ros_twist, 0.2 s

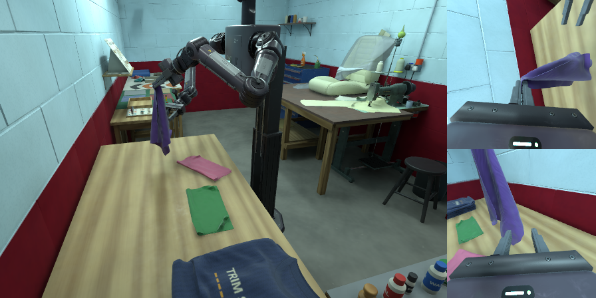R 480 -133 1039, 73 61 -31, 64 -77 0, 42. L 547 32 1256, 65 -51 -56, -45 34 -83, 2. Base. Camera 771 1189 1463, -40 -82 -42, -90 44 0

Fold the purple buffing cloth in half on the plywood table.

right_twist: {linear: {x: 0.000, y: 0.000, z: 0.000}, angular: {x: 0.00, y: 0.00, z: 0.00}}
right_gripper: {position: 0.042}
left_twist: {linear: {x: 0.000, y: 0.000, z: 0.000}, angular: {x: 0.00, y: 0.00, z: 0.00}}
left_gripper: {position: 0.000}
cmd_vel: {linear: {x: 0.000, y: 0.000}, angular: {z: 0.00}}
